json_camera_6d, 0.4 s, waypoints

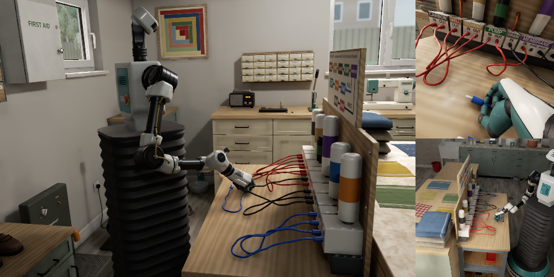R 176 242 1611, 18 80 57, 95 2 -31, 0, tips 19 38 105, 19 53 107, 6 43 66, -10 40 59, -21 39 54. Base. Camera 593, -4 -97 -22
{"arm": {"position": [0.176, 0.242, 1.611], "rotation": [0.261, -0.601, 0.755, 0.949, 0.016, -0.314], "gripper": 0.000, "thumb": [0.019, 0.038, 0.105], "index": [0.019, 0.053, 0.107], "middle": [0.006, 0.043, 0.066], "ring": [-0.010, 0.040, 0.059], "little": [-0.021, 0.039, 0.054]}, "base": [0.000, 0.000, 0.000]}

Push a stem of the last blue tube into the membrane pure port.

{"arm": {"position": [0.175, 0.233, 1.609], "rotation": [0.263, -0.601, 0.755, 0.949, 0.020, -0.315], "gripper": 0.001, "thumb": [0.022, 0.063, 0.087], "index": [0.025, 0.030, 0.087], "middle": [0.006, 0.044, 0.063], "ring": [-0.011, 0.042, 0.057], "little": [-0.021, 0.041, 0.051]}, "base": [-0.001, 0.000, 0.000]}
